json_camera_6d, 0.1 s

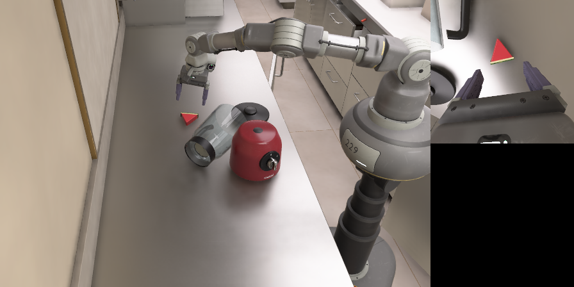R -89 -168 1511, -14 75 64, -98 -19 1, 87. Camera 918, 1 -77 -64
{"arm": {"position": [-0.089, -0.168, 1.511], "rotation": [-0.131, 0.628, -0.767, -0.981, -0.193, 0.009], "gripper": 0.087}}

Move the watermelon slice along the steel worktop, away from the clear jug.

{"arm": {"position": [-0.089, -0.166, 1.512], "rotation": [-0.128, 0.628, -0.767, -0.981, -0.192, 0.007], "gripper": 0.087}}
